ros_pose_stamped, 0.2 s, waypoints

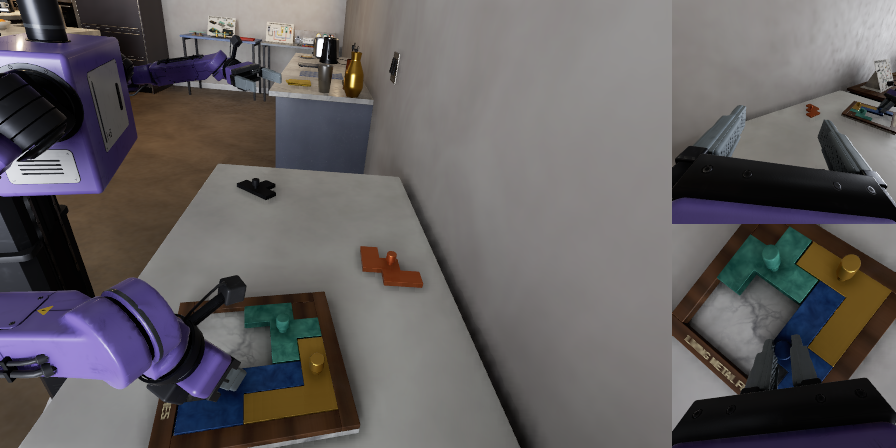R 345 -529 44, 36 36 -86, 70 -71 0, 21. L 474 267 288, 63 -78 -7, -78 -61 -15, 94. Base. Camera 373 -857 482, 27 82 -51, 96 -26 9
right_pose: {position: {x: 0.3455, y: -0.5286, z: 0.0441}, orientation: {x: -0.893, y: -0.365, z: -0.243, w: 0.100}}
right_gripper: {position: 0.0207}
left_pose: {position: {x: 0.4741, y: 0.2674, z: 0.2881}, orientation: {x: 0.634, y: -0.364, z: 0.636, w: 0.246}}
left_gripper: {position: 0.0940}
base: {forward: 0.0000, left: 0.0000, turn_left: 0.000}

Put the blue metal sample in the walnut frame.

right_pose: {position: {x: 0.3456, y: -0.5286, z: 0.0440}, orientation: {x: -0.893, y: -0.365, z: -0.243, w: 0.100}}
right_gripper: {position: 0.0377}
left_pose: {position: {x: 0.4742, y: 0.2673, z: 0.2881}, orientation: {x: 0.634, y: -0.364, z: 0.636, w: 0.246}}
base: {forward: -0.0001, left: 0.0000, turn_left: 0.000}
